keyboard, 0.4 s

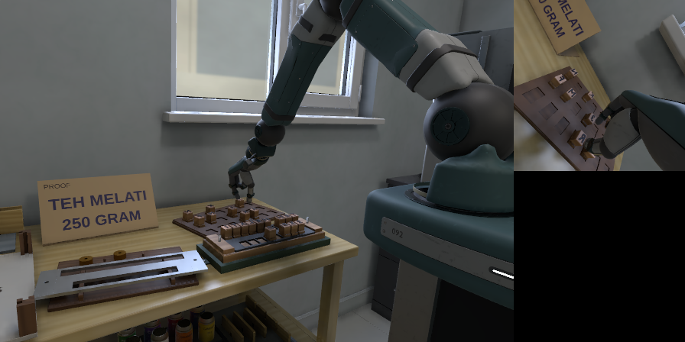R -26 276 960, 15 98 16, -74 0 67, 18, tips 15 24 124, 15 70 125, 7 44 74. Base. Camera 365, 1 20 98, 100 -5 0

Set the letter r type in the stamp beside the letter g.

> d6 f46 w7 i1 q1 x1
